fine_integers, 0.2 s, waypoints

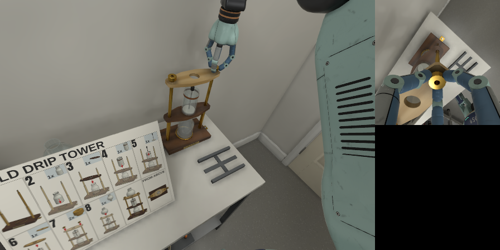R 555 -230 342, 0 1 -100, -99 -16 0, 22, tips 0 -19 146, 16 10 146, -17 10 146. Base. Camera 118 194 657, 54 -43 -72, -51 -85 13
55531,-23011,34175,-23922,20267,44,2196,0,-1942,14630,1560,963,14606,-1661,962,14627,0,0,0

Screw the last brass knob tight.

55526,-22919,34268,-19632,24441,39,717,0,-624,14026,-115,138,13709,-69,-173,13683,-3,9,0
